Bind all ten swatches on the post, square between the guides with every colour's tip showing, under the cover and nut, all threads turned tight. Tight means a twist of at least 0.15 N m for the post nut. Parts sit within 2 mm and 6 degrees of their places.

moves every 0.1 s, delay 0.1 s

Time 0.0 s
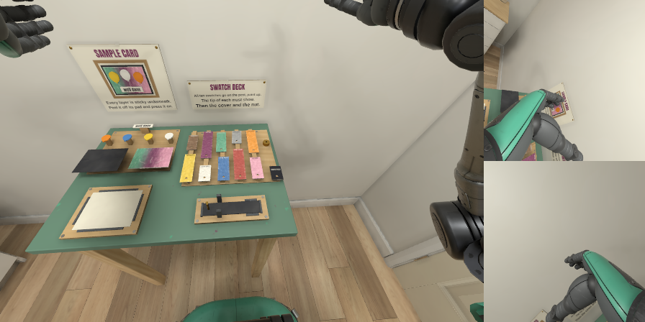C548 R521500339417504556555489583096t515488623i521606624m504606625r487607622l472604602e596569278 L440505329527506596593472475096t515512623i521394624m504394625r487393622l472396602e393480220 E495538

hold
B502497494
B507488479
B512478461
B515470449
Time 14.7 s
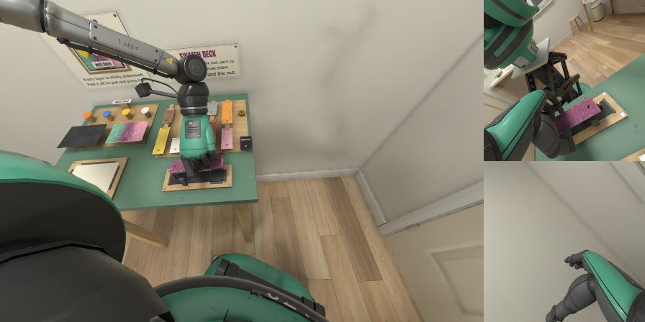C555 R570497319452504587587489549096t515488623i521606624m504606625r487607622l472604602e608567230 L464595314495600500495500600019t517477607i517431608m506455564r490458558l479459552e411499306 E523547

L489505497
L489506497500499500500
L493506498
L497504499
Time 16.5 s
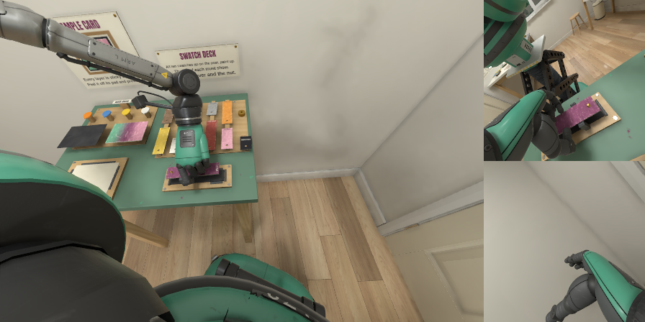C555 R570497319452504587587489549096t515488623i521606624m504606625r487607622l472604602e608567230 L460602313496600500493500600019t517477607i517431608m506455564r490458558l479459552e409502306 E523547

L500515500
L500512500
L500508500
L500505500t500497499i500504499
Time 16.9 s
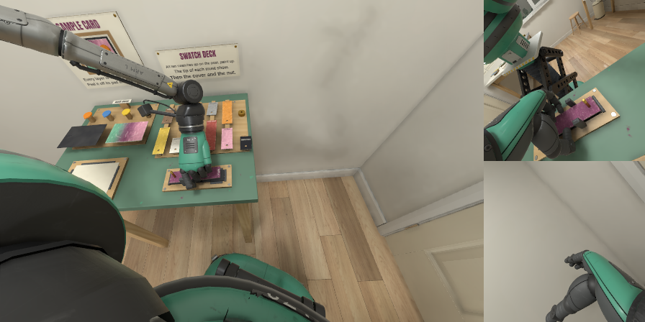C555 R570497319452504587587489549096t515488623i521606624m504606625r487607622l472604602e608567230 L460608313496600500493500600019t517477607i517430608m506455564r490458558l479459552e411504308 E523547

Lt500499500i500501500
Lt500501500i500499500
Lt500502500
Lt500503500i500497500
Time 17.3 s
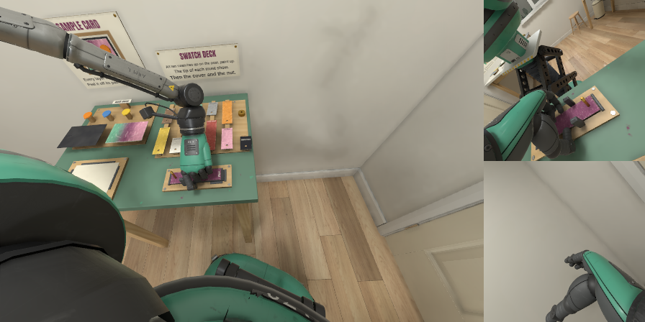C555 R570497319452504587587489549096t515488623i521606624m504606625r487607622l472604602e608567230 L460609313496600500493500600019t517477607i517430608m506455564r490458558l479459552e411505308 E523547

Li499496500m500501504r500500502l500501502
Lm500500506r500500504l500501504
Lm500500506r500501504l500501503
Lm500500506
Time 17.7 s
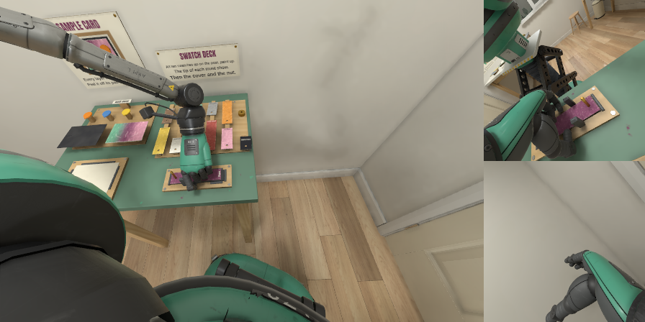C555 R570497319452504587587489549096t515488623i521606624m504606625r487607622l472604602e608567230 L460609313496600500493500600023t517480607i517427608m506456567r490458560l478460554e411505308 E523547

L500498500i500500499r500500502l500500502
L500494499m500501503r500500502
L500485499
L499477500m500500501r499500502l500500502
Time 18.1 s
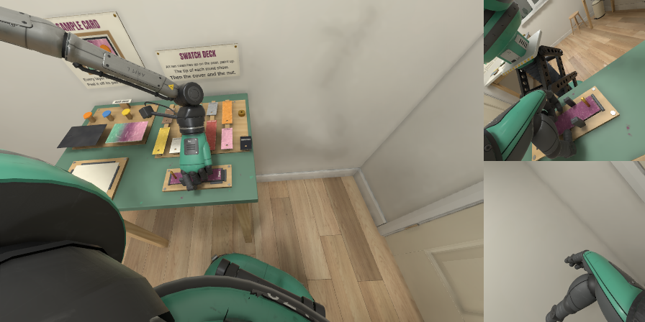C555 R570497319452504587587489549096t515488623i521606624m504606625r487607622l472604602e608567230 L460608313496600500493500600024t517480607i516426607m506456573r490458563l478460557e411504308 E523547

L500473502500499500500
L501474506500496500500r500500502
L503480515500488500500r500501501l501500501
L504487525500478500500
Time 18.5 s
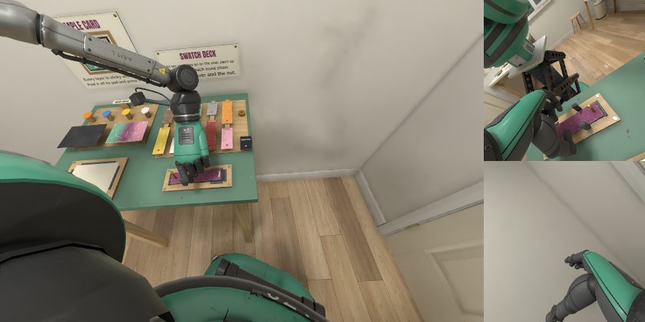C555 R570497319451504587587489549096t515488623i521606624m504606625r487607622l472604602e608567230 L460598314496600500491500600024t517480607i516426607m506456574r490459565l478460559e408500304 E523547

L504495530500471499500r500501501
L504499530501467499500
L504501528501466499500e487511495
L504501527501466499500e486509493
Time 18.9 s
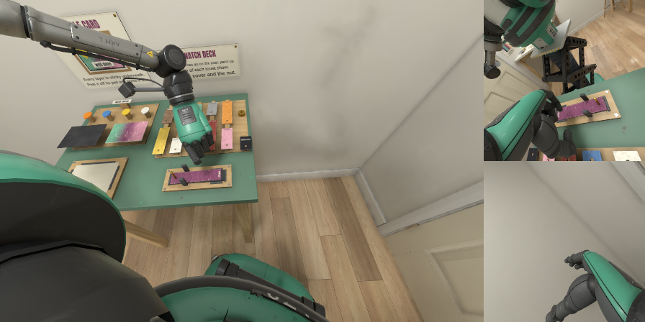C555 R570497319452504587587489549096t515488623i521606624m504606625r487607622l472604602e608567230 L461595325497600499456500590024t517480607i516426607m506456574r490460566l479460560e405502302 E523547

L504501526501466499500
L504501526502465499500
L504502525501465499500
L504503526501466499500
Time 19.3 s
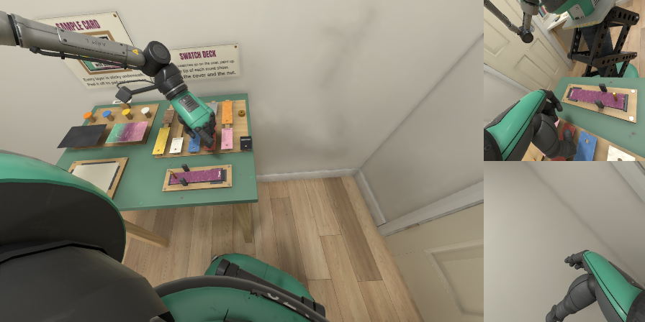C555 R570497319452504587587489549096t515488623i521606624m504606625r487607622l472604602e608567230 L463596336498600499419499558024t517480607i516426607m506456574r490460566l479460560e400505300 E523547

L505505528501466499500
L505508529502467499500
L504513526502473499500
L503517521501480500500
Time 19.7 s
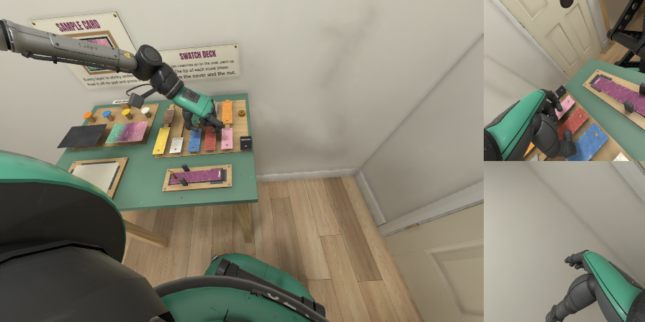C555 R570497319452504587587489549096t515488623i521606624m504606625r487607622l472604602e608567230 L465599349500600499400500509024t517480607i516426607m506456574r490460566l479460560e399505299 E523547

L502517513501488500500
L502514506
L500508501
hold
